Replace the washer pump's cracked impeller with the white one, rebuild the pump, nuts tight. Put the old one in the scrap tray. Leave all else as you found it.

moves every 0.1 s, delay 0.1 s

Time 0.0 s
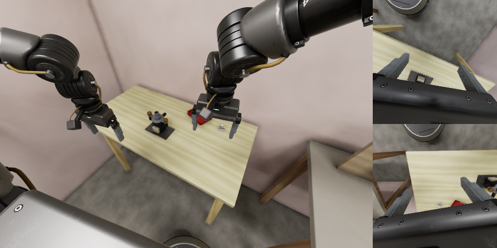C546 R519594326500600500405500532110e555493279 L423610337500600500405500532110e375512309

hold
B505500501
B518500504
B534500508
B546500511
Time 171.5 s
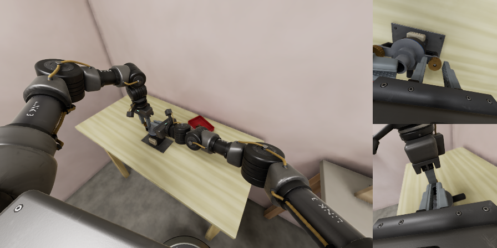C546 R455635381428531563566500575009e550597298 L442646389500600500411500546035e408556343

L500500500500441500483
L500500501500482500500
L500501500500529500500
L500501500499559500500e503489501
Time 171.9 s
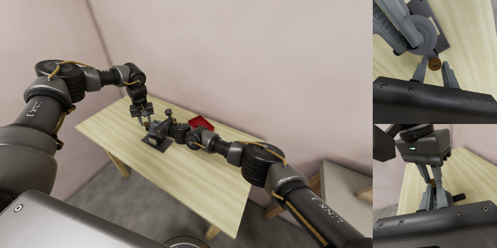C546 R455635381428531563566500575009e550597298 L442646389500600500402500480026e408556343

L500501500499567500500
L500501500500568500500
L500501500500567500490
L500501500500567500500
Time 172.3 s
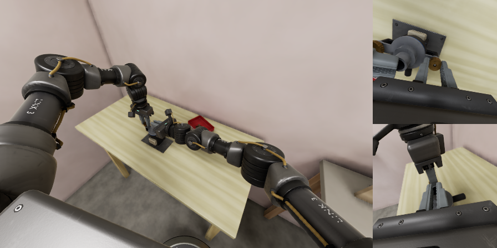C546 R454635381428531563566500575009e550597298 L442646389500600500419500559025e409553344

L500501500500566500500e501496500
L500501500500567500500
L500501500500568500500e500501500
L500501500500567500500e499502500
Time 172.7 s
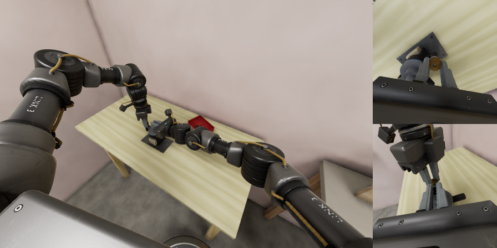C546 R454635381428531563566500575009e550597298 L442646389500600500495500600025e410550343

L500501500500567500500
L500501500500567500500e500501500
L500501500500568500500e500501500
L500501500500567500500e499502500
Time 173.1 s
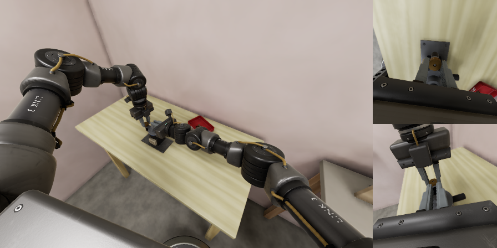C546 R454635381428531563566500575009e550597298 L442647389500600500575500566025e410550344

L500501500500567500500e499501500
L500501500500567500500e500500500
L500501500500567500500e500501500
L500501500500568500500e500501500
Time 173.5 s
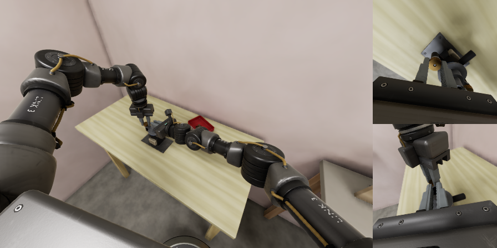C546 R454636381428531563566500575009e550597298 L442647389500600500599500483025e410551344

L500501500500567500500e499502500
L500501500500567500500e499502500
L500501500500567500500
L500501500500568500500e500499500
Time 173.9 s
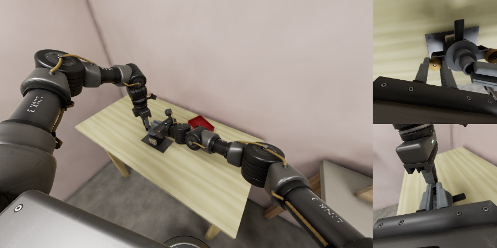C546 R454635381428531563566500575009e550597298 L442647389500600500549500413025e410551344

L500501500500567500500
L500501500500567500500
L500501500500563500500
L500501500500543500500
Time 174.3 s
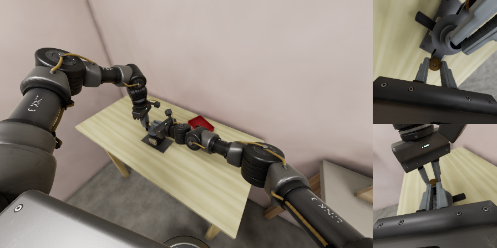C546 R454636381428531563566500575009e550597298 L442647389500600500462500407025e411549344

L500501500500519500500
hold
hold
L500501500500476500510
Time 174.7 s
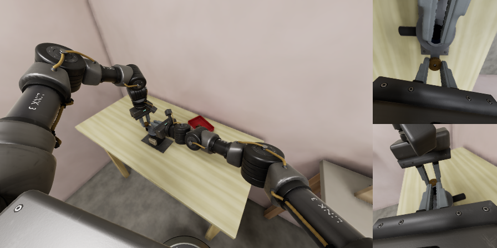C546 R454636381428531563566500575009e550597298 L442647389500600500430500429025e412547344

L500501500500452500500
L500501500500437500500
L500500501500436500500
L500500501500437500500
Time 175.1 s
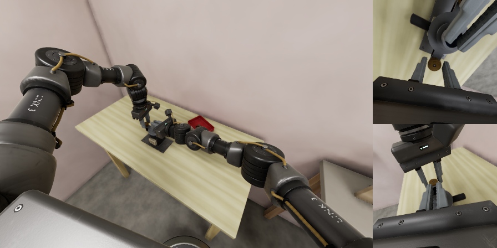C546 R454636381428531563566500575009e550597298 L442647389500600500473500404035e411550344

L500500501500437500500
L500500500500437500500
L500500500500436500500
L500501500500436500500e497503500
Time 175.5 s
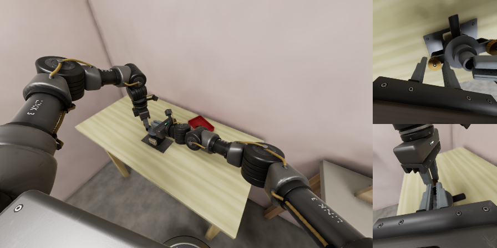C546 R455636381428531563566500575009e550597298 L442647389500600500554500416035e409555343

L500500501500436500500
L501500501500437500500e501497500
L500501500500436500500
L501500500500437500500e500497500
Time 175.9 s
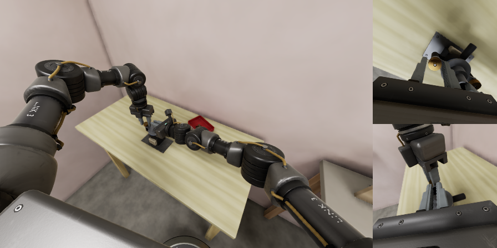C546 R454635381428531563566500575009e550597298 L442647389500600500599500485035e408556343

L500500500500437500500
L500500501500437500500e501498500
L499501500499437500500
L500500501499436500500e502497501
